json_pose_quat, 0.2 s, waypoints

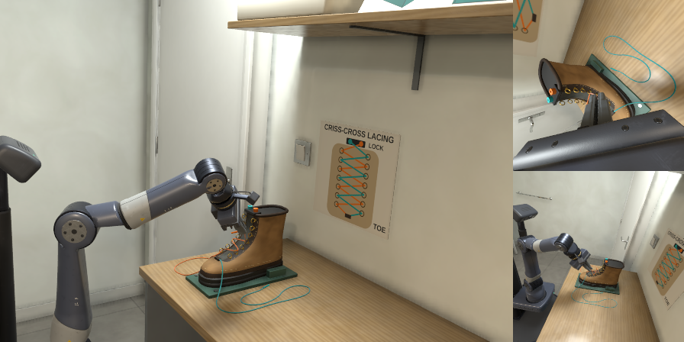R 504 -98 199, 60 23 -77, -42 -72 -55, 3. Base. Camera -205 -1167 642, 56 80 -21, 83 -56 6
{"arm": {"position": [0.504, -0.098, 0.199], "rotation": [0.219, -0.890, 0.302, -0.262], "gripper": 0.003}, "base": [0.000, 0.000, 0.000]}

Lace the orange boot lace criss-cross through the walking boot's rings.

{"arm": {"position": [0.501, -0.082, 0.211], "rotation": [0.218, -0.830, 0.432, -0.278], "gripper": 0.000}}
